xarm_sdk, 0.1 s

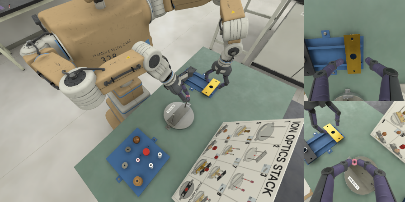R 428 125 128, 36 47 -81, 80 -59 1, 10, tips 0 -13 146, 0 13 146. L 439 339 54, 0 0 -100, 99 14 0, 55, tips 0 36 146, 0 -36 147. Base. Camera 621 -205 663, -44 30 -85, 63 78 -5
right.set_servo_cartesian([428.0, 125.2, 128.2, 179.4, -36.0, 53.9])
right.set_gripper_position(66)
right.move_thumb(0.0, -13.1, 145.8)
right.move_index(0.0, 13.4, 146.4)
left.set_servo_cartesian([438.9, 339.2, 53.6, 179.9, 0.0, 98.2])
left.set_gripper_position(371)
left.move_thumb(0.0, 36.0, 146.3)
left.move_index(0.0, -35.6, 146.9)
base.move(0.0, 0.0, 0.0)

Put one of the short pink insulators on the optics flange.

right.set_servo_cartesian([429.3, 126.4, 119.8, 179.4, -36.2, 53.8])
right.set_gripper_position(0)
right.move_thumb(0.0, -1.3, 140.2)
right.move_index(0.0, -5.8, 138.3)
left.set_servo_cartesian([438.9, 339.1, 53.6, 179.9, 0.0, 98.2])
left.move_index(0.0, -36.2, 146.9)
base.move(0.1, 0.3, 0.0)
